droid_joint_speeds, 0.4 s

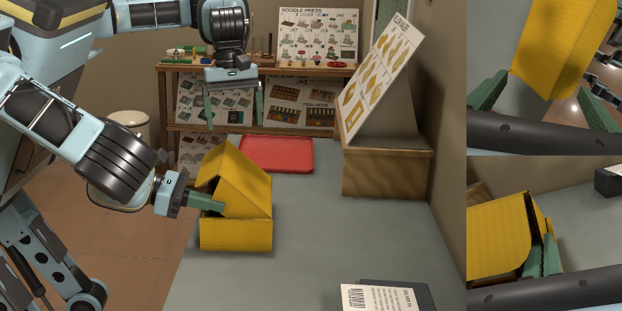R joints 96 25 -127 123 -21 -104 120, 463 -104 98, 97 3 -22, 3 -100 -3, 2. L joints 118 27 -90 106 89 -83 2, 477 57 221, 10 -13 -99, -97 -23 -7, 98. Torso joints 428. Base. Camera 608 -1147 610, -10 93 -36, 99 11 1

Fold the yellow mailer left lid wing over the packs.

[0.00, 0.00, 0.00, 0.00, 0.00, 0.00, 0.00, 1.00, -0.15, -0.56, -0.18, -0.60, 0.14, -0.11, -0.46, 0.12, 0.000, 0.000, 0.000, 0.000]
